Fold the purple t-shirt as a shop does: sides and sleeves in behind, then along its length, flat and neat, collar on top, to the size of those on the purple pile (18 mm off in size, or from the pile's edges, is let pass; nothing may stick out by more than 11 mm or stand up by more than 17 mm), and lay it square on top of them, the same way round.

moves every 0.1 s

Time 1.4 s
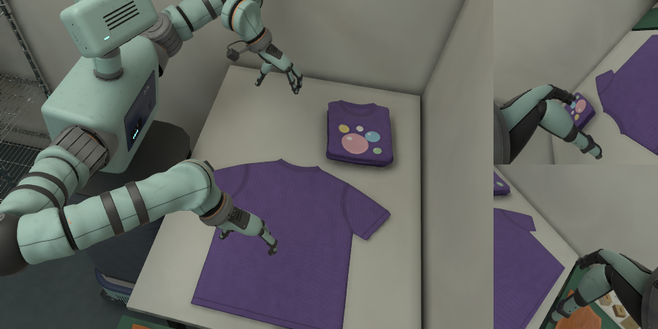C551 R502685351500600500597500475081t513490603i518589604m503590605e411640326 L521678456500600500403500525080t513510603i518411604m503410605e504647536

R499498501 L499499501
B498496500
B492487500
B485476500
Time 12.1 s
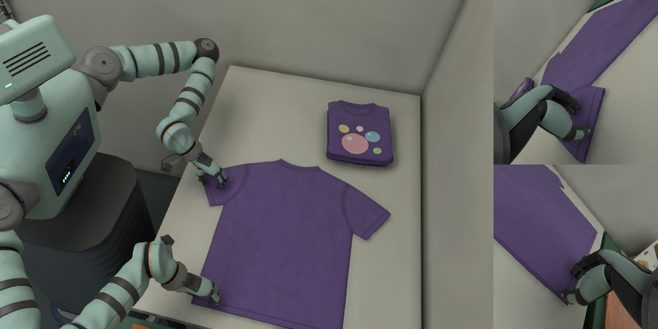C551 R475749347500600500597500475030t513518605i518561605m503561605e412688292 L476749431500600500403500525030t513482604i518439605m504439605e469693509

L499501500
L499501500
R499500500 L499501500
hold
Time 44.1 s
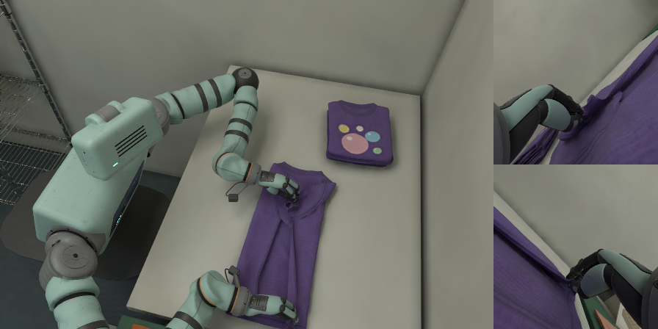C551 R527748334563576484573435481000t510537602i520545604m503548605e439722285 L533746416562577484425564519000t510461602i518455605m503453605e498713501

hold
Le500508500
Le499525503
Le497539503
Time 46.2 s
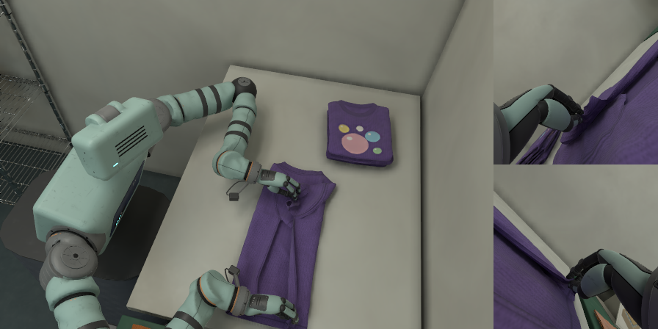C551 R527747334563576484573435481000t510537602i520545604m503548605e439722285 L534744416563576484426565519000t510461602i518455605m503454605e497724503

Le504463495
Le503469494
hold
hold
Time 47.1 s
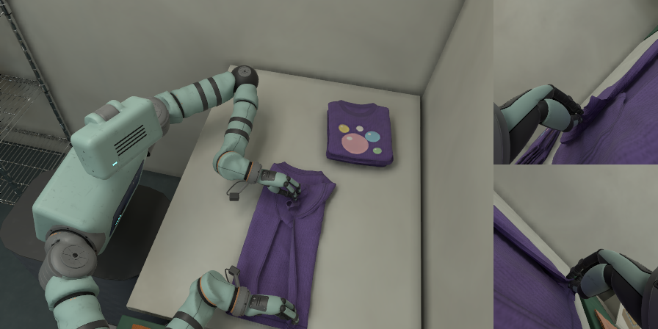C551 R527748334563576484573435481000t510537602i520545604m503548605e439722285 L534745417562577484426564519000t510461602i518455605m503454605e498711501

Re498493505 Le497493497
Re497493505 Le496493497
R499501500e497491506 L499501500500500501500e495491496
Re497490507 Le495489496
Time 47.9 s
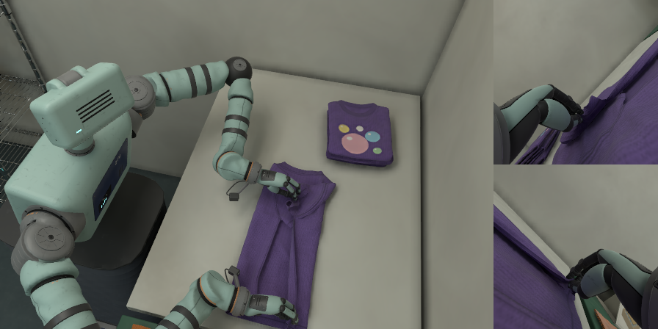C551 R527748334563576484573434481000t510537602i520545604m503548605e435712290 L534745416562577484426564519000t510461602i518455605m503454605e493701499

Re497488509 L499499501e494488495
R499498501e497488509 Le494488494
Re497489510 Le494489494
Re498488510 L499498500e494488493
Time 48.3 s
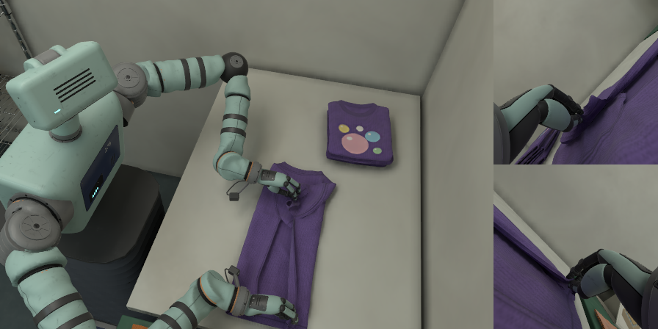C551 R527748334563576484573434481000t510537602i520545604m503548605e434707294 L534745417562577484426564519000t510461602i518455605m503454605e490696497

Re498488510 Le494488493
R499498500e499490509 Le495490494
Re499492507 L499498501e496493495
Re500495505 Le498495496
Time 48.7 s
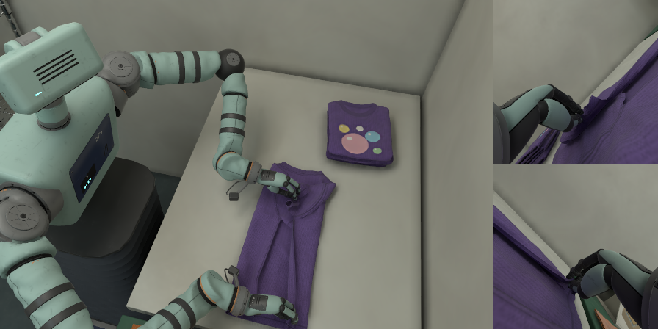C551 R527748334563576484573435481000t510537602i520545604m503548605e432702297 L534744417562577484425564519000t510461602i518455605m503454605e488692495

R499497500 L499497501
Re500498502 L499497500e499498498
Le499500498
hold
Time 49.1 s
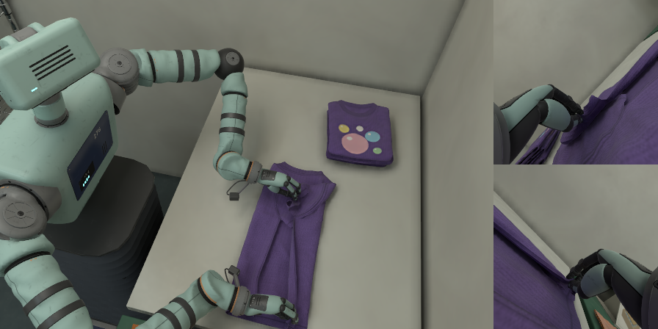C551 R527748334563576484573435481000t510537602i520545604m503548605e432701298 L534744416562577484425564519000t510461602i518455605m503454605e487690494

hold
hold
hold
L498497500500499501500
L496496500501497503500
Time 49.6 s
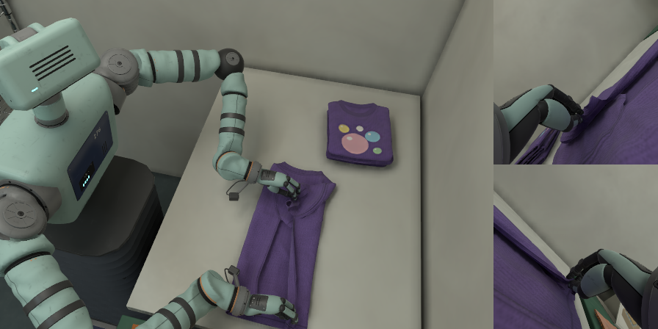C551 R527748334563576484573435481000t510537602i520545604m503548605e432701298 L533744416561578485424563518000t510461602i518455605m503454605e487691494

L495496499501496505500
L495496498501496507500
L495496498501495508500e504492493
L494496498501495509500e504493492
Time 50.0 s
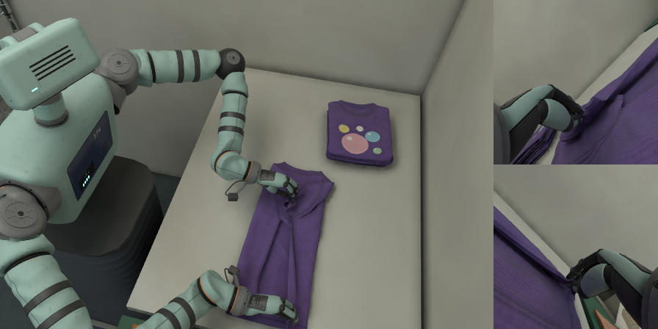C551 R527748334563576484573435481000t510537602i520545604m503548605e432701298 L531744416553584490417554514000t510461602i518455605m503454605e488689492

L494497498502494509500
L494498498501493508500
L495498498501493507500
L496499499501494507500
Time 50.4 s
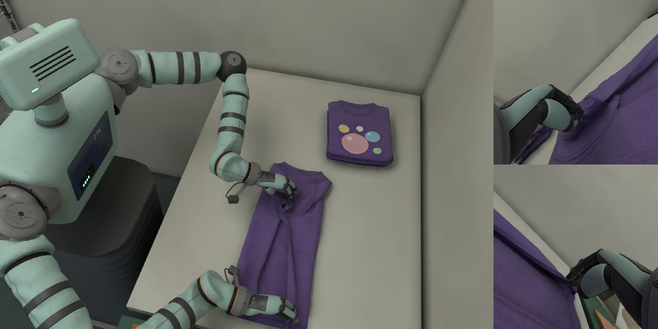C551 R527748334563576484573435481000t510537602i520545604m503548605e432701298 L529744415543590497410543506000t510461602i518455605m503453605e489689489

L496499499500495506500
L496499500500496504500
hold
L499498500501499501500
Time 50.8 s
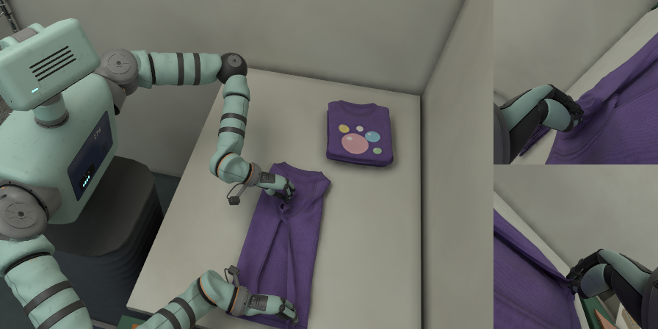C551 R527748334563576484573435481000t510537602i520545604m503548605e432701298 L528744415538592499408538502000t510461602i518455605m503453605e490689488

L499498500
hold
hold
L499498501499501500500i498517492
R499498500500500501500t505514494i497490496m501494497 L499498502t505486493i499512494m501506497
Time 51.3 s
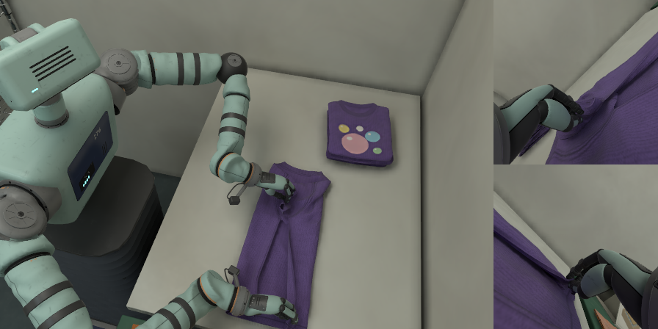C551 R527748334563576484573435481000t510537602i520545604m503548605e432701298 L528744415537593499407537502000t510461602i518455605m503453605e490689488

R498498500500500502500t503501500i498500499m501499499 L499499502500501500500t503501499i499501498m501500499
R498497501t503492502i499505501m500502500 L499499502500501501500t502508502i499496500m501498500
R498497501501500502500t503487503i500510501m500506501 L498498502500502501500t502515503i499490501m500492501
R497497501t503489502i500506501m500504501 L498498502500502501500t503512503i499493501m500496500
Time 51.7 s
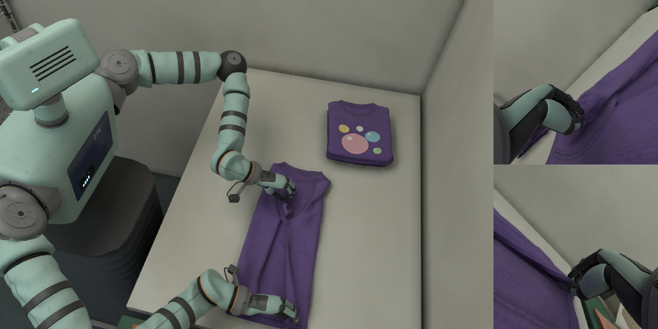C551 R527747334561578484575437480011t512528604i518552605m503552605e432700297 L528744415536593498407536505009t512471604i518449605m503449605e489689489

R497497501500500502500t501490501i500508500m500507500 L498498502500501501500t501511501i499491500m500493500
R496497501500500502500t500498500i500502500m500502500 L498498503500501501500t500503500i500498500m500499500
R496496501501500503500t500495500i500506500m500506500 L498498503500502502500t500506500i500495500m500494500
R496495501502500505500t500498500i500502500m500502500 L498497503500503503500t500502500i500499500m500498500
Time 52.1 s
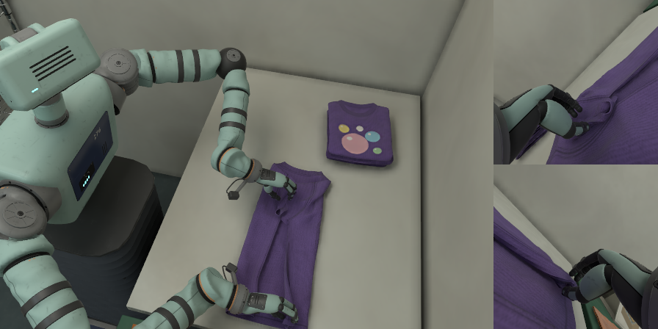C551 R525747335558580485577440480021t513523605i518556605m503556605e432699297 L527744416534594497406535506020t513477605i518444605m503445605e489688491

R495493501502500508500t500493500i500506500m500507500 L497495503501504506500t500507500i500493500m500493500
R494492502503500512500t500498500i500501500m500502500e504480498 L497493504501504508500t500502500i500498500m500498500
R494489502504500513500t500493500i500506500m500506500e506476498 L497490504501505509500t500506500i500493500m500493500
R495488501504500514500t500498500i500502500m500501500 L497488505501505510500t500502500i500499500m500498500
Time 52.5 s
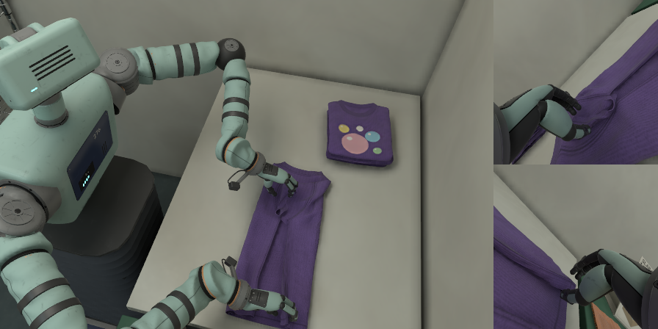C551 R523744335543590489587456477033t513517605i518562605m503562605e433691295 L526741418522598496404522514032t513483605i518438605m503438605e488682494

R498488501504500516500t500493500i500507500m500506500 L499489504502504511500t500507500i500494500m500493500
R501487501504500517500t500498500i500502500m500502500 L502488502502504511500t500502500i500499500m500499500e500482500
R501487500504500517500t500494500i500506500m500506500 L503489501502503511500t500507500i500493500m500494500
R501486501504500517500t500498500i500501500m500502500 L505488501503503511500t500502500i500498500m500499500
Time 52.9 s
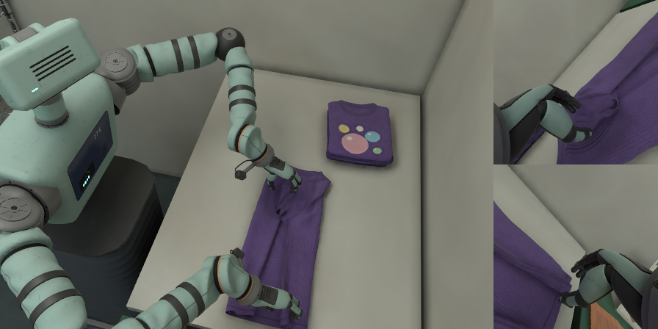C551 R522739336519598495595480475042t513512605i518567605m503567605e436681296 L527737419505600499402505520042t513488605i518433605m503433605e488675496

R502487501504500516500t500494500i500506500m500506500 L505489500503503511500t500506500i500494500m500494500
R502487501505500516500t500498500i500502500m500502500 L506489500502503511500t500502500i500499500m500498500
R502487502504500515500t500495500i500505500m500505500 L506489500501503510500t500505500i500495500m500495500
R502488502503500513500 L506490500501503508500m500496500
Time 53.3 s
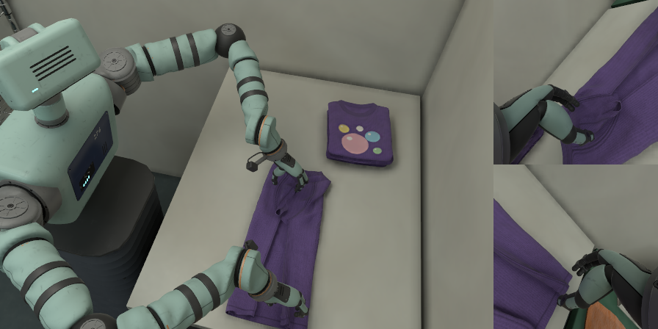C551 R523735336496600501597504475051t513508605i518571605m503571605e440674300 L529733419489599502404489524050t512492605i518429605m503429605e488671494

R500493501502500507500 L503493500501501505500
R499497501501500502500
hold
hold
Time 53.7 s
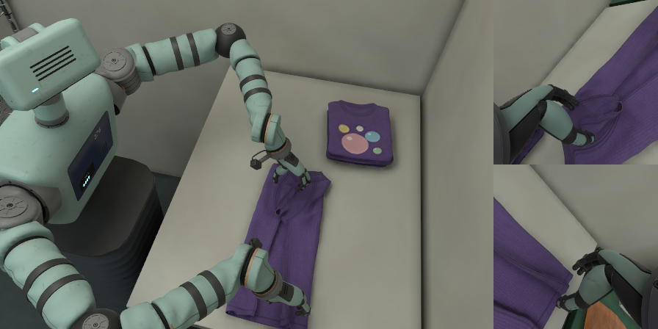C551 R523734337492600502597509475054t513506605i518573605m503573605e442673302 L530732419486599503404486525054t512494605i518427605m503427605e489670493

R502499500501500503500t500499500 L503500500501500502500t500501500i500499500
R506500500502500507500t500498500i500502500m500501500 L506502499502500505500t500502500i500498500m500498500
R508503500502500509500 L508504499503500507500
R508505500502500509500t500498500i500502500m500502500 L508506499503500508500t500502500i500498500m500498500
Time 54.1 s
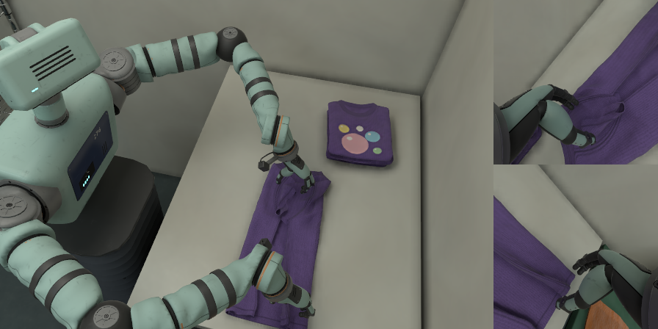C551 R526735336481598505595520476057t513504605i518574605m503574605e445674305 L533734419478597506406477524057t512495605i518426605m503425605e490671490

R506506501503500510500m500502500 L505508500503500508500t500502500
R504508501503501510500 L502509500502501507500
R501510501502500508500 L501511501501501506500
R499512501501500506500 L500512502501500505500
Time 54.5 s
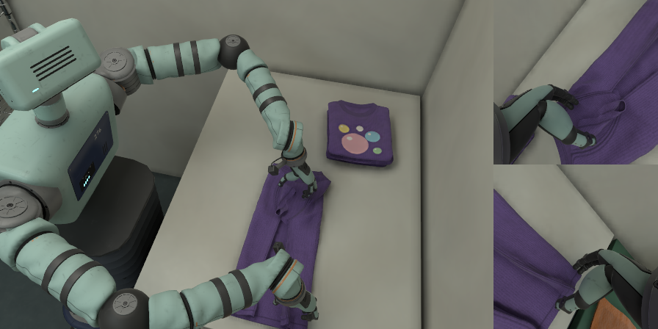C551 R527739337469595508592532477059t513504605i518575605m503575605e450677312 L534738419469595508408468524059t512497605i518425605m503425605e491674486

R499513501501500504500 L499512501501500504500
R498512501501500503500 L498511501501500503500
R495507501 L494506502
R493501502 L490501503
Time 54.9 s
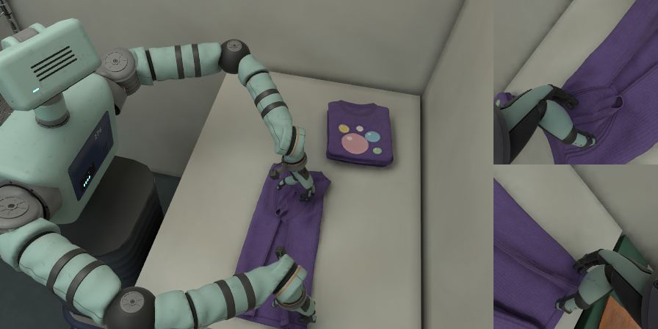C551 R527744337464593509590538477059t513504605i518575605m503575605e452680314 L533743419464593510410463523059t512497605i518425605m503425605e491676485

R491499502 L487499504
R490499502 L486498504
R490500503e498497497 L486499504
R491500503 L486499505
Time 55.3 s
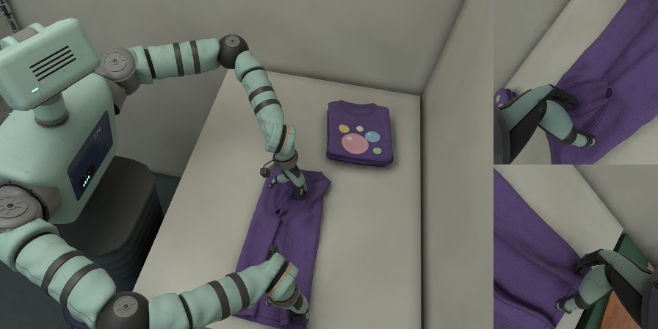C551 R523745338464593509590537477059t513504605i518575605m503575605e450679311 L527743421465593510410463524059t512497605i518425605m503425605e490675488

R490499502 L485499505
R489499503 L484499505
R488499503 L483499506
R488499503 L482499506
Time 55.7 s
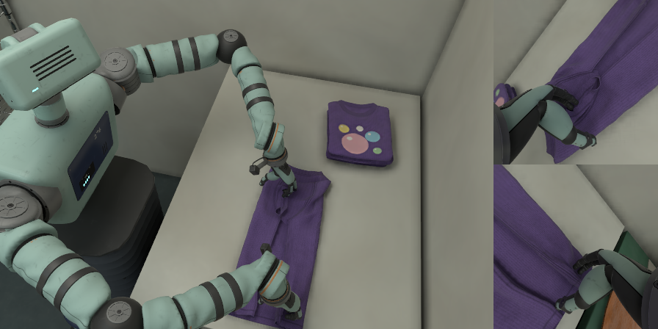C551 R519745339464593509590537477059t513504605i518575605m503575605e448678308 L521744423465593510410463523059t512497605i518425605m503425605e489674492

R488499503 L482499506
R487499503 L482499506
R487498503 L483499506
R488498503 L485499505
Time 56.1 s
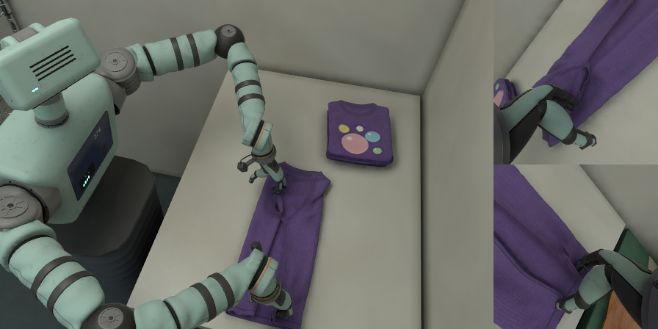C551 R513745341464593509590537477059t513504605i518575605m503575605e445677305 L513744426465593509410463524059t512497605i518425605m503425605e488673496

R489498503 L488498505500500499500
R490497503 L490496504
R491494502500500498500 L491493503500500498500
R492490502499500497500 L492490502500500497500
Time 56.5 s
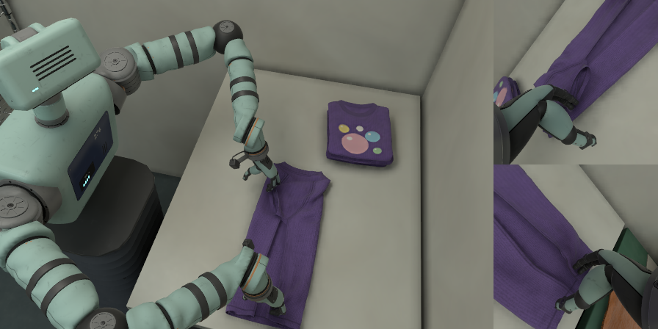C551 R509744342466594509591535477059t513504605i518575605m503575605e443675303 L509742427467594509409466523059t512497605i518425605m503425605e486672499

R493486502499500497500 L493488502499500498500
R493484502499500498500 L494488502499500498500
R494484501500500498500 L495488502
R495485501500500498500 L497488501500500499500
